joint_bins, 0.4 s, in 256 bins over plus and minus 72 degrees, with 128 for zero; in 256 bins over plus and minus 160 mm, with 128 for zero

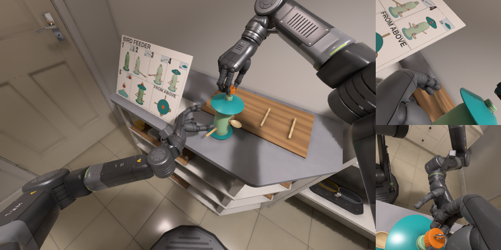R joints 106 21 -81 49 127 -106 -88, 553 -126 225, 0 0 -100, -60 80 0, 23, tips 15 27 124, 23 65 125, 6 65 125, -10 42 56, -22 42 51. L joints 51 31 -74 118 -29 -52 166, 513 -44 127, 44 -90 -5, -90 -44 0, 85, tips 15 3 125, 23 -97 126, 7 -97 126, -10 -40 66, -21 -39 60. Torso joints 204. Base. Camera 144 2 505, 66 2 -75, 3 -100 0

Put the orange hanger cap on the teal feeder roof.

128 128 128 128 128 128 128 23 128 128 128 128 128 128 128 128 128 128 128 128 128 128 128 126 123 131 125 129 129 124 227 128 128 128 128 128 128 128 128 128 128 128 128 128 128 128 128 128 128 128
